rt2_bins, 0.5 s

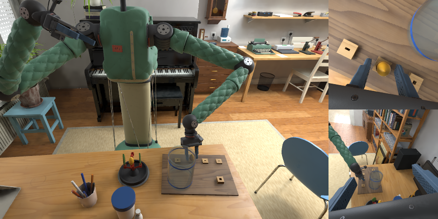R 609 -57 685, 26 89 -37, 91 -11 39, 110. L 598 410 43, 36 8 -93, 23 -97 1, 46. Camera 1322 226 840, -84 2 -55, 2 100 2

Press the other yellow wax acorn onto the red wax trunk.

0 128 128 128 128 128 128 0 128 127 127 128 128 128 241
